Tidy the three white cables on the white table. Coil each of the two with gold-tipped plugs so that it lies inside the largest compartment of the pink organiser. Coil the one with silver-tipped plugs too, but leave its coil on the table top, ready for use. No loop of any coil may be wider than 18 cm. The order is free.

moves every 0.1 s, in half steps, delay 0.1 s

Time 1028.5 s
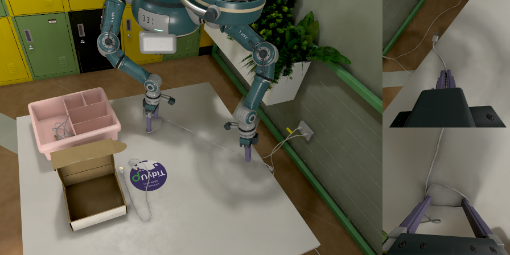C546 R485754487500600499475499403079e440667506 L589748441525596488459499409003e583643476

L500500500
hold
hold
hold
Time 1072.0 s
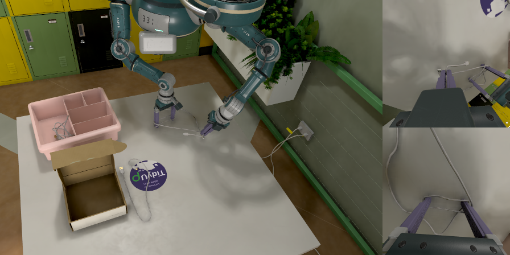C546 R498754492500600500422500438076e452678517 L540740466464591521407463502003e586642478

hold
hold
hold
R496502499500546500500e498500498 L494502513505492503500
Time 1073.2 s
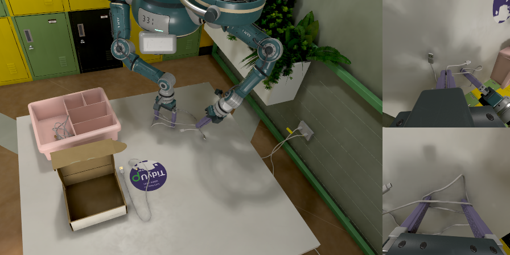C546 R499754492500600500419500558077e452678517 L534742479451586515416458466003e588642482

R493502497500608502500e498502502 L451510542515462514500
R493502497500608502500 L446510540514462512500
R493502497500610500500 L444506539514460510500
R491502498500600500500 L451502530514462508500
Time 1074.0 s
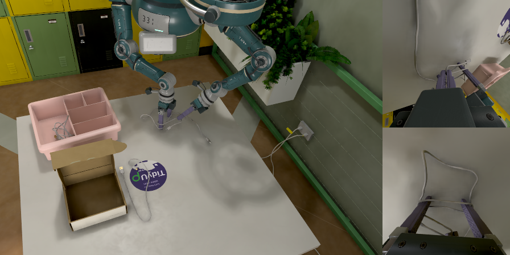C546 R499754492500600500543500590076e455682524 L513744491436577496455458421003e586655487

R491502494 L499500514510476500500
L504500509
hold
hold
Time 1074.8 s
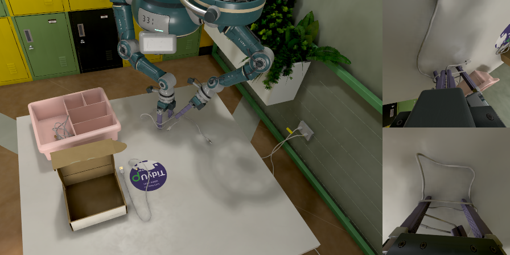C546 R498754492500600500549500587076e456682526 L511744492436576489470462412003e586658490

hold
hold
hold
hold
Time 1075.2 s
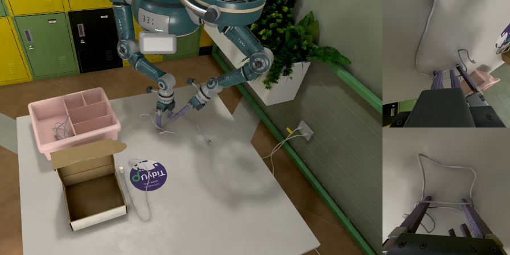C546 R498754492500600500550500586077e456682526 L510744492436576490470463412022e585658489

hold
hold
L500498500
L508490501
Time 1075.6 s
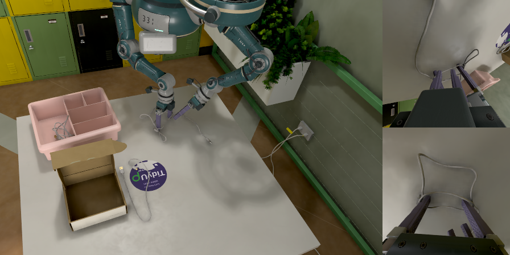C546 R498754491499600500550500586080e456682526 L510744492436576490470463412022e585658489

L521478502
L542460506502500498500
L558446507503500495504
L575446508507500493500
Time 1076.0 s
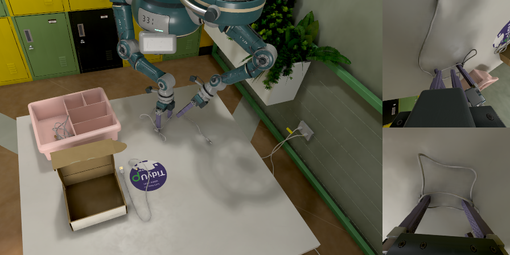C546 R498754491500600500550500586080e456682526 L515739493437577490470463412022e589652490

R500500500500494500500 L583454509508500488507
R500500500500462500500 L589458510510500486500
R500500500500430500500 L587462508512500486505
R500500500500434500500 L565478502510500488500
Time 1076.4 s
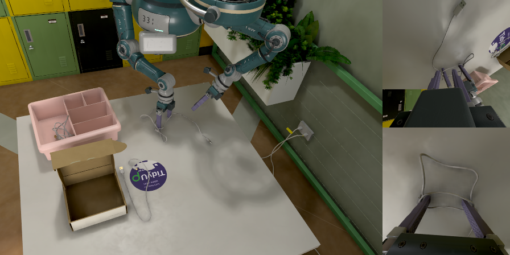C546 R498755492500600500540500592080e455682525 L532729495443582494467471410029e595632492

R500500500500454500500 L542492496506500491500
R500500500500466500500e491492483 L529498493503502493500e506484521
R500500500500470500500e494494489 L527498491503500495500e511490537
R498500498500470500500e488488480 L528498489503500495500e512494541
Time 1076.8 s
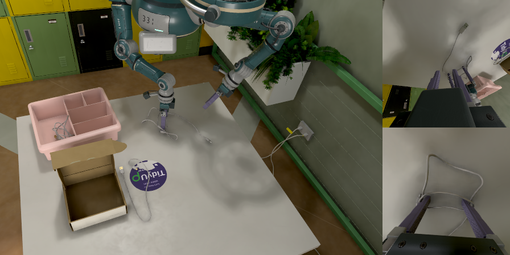C546 R498754492500600500505500600080e454681522 L542726495449586499465478409031e596623495

R500500500500466500500 L530500488503500493500e510498535
R498500498500442500500 L542512466504498491500
R500500502502420500500 L557524443506498489503
R498500500500408500500 L563528431506498487500
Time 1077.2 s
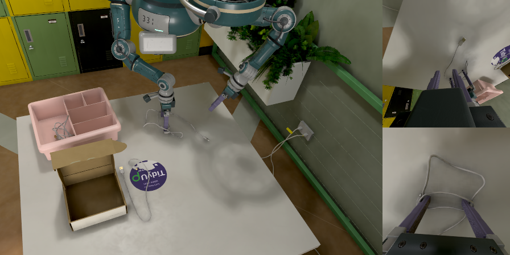C546 R498754492500600500472500596080e452679518 L550726490454589501464482408031e598623502

R500500498500406500500 L561528434504498487504
R502500500500406500500 L548522450502498489500
R500500500502406500500 L532514466502500491500
R500500502502404500500 L516508485
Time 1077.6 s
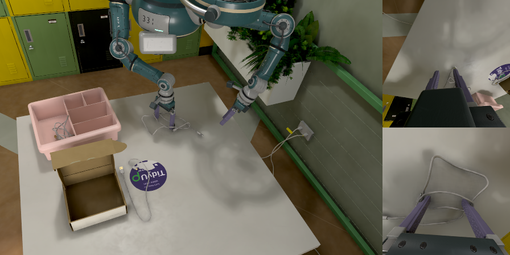C546 R498755491499600499418500557080e451676514 L562732477461592504464489407035e597627498

R502500500500406500500 L505504495
R500500502500406500500
R500500502502406500500
R500500500502404500500
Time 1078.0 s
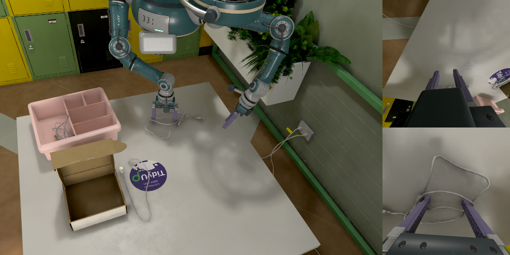C546 R498754491500600500400500500080e450673511 L564733475463593505464490407035e597628497

R500500500500412500500
R500500500500444500500
hold
hold
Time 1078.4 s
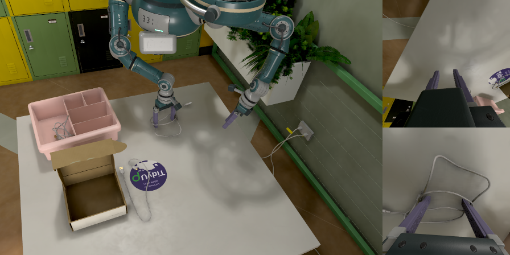C546 R498754491500600500422500437080e451670508 L564733475463593504464490407035e597628497

hold
hold
L498500500500496500500
L493500507506482501500
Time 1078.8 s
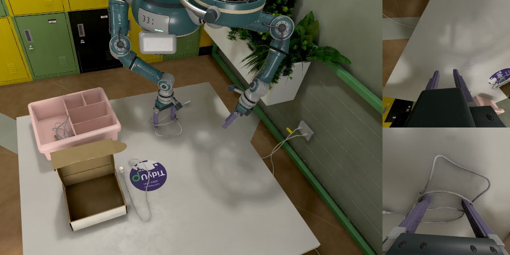C546 R498755491500600500423500436080e451670508 L564733475463593504464490407035e597628497

L488502514514464501500
L479506520521440502500
L472506526527424501500
L471506530531416502500
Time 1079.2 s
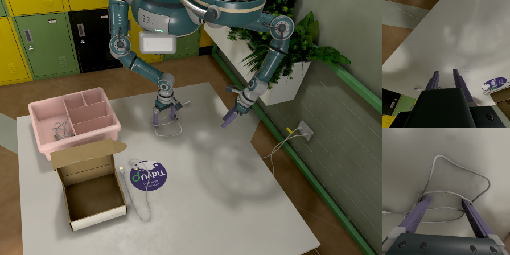C546 R498755491500600500423500436080e451670508 L561733478461592503490499401035e597628497

L471506528531418502500
L479506520523440502500
L488502510513466502500
L493500505506480501500
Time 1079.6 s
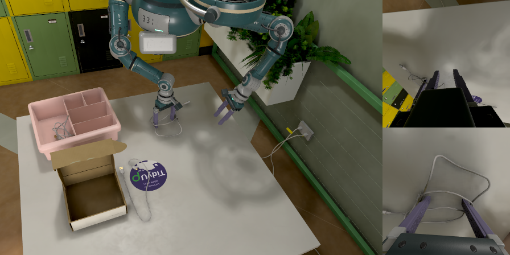C546 R498755491500600500423500436080e451670508 L556735483459591499543519411035e596628495

L493500505506482501500
L493502507506482501500
L493502505506482501500
L495502507506484501500
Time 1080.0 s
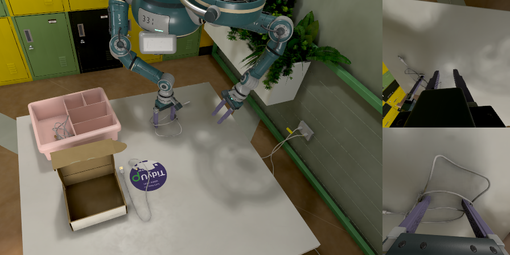C546 R498755491500600500423500436080e451670508 L554735485459591498555523420035e596628494

L495502505506482501500
Re500502500 L495502505506482501500e495500485
Re500500500 L491502508508480501500e492498479
Re500498498 L488502514513472502500e492502479
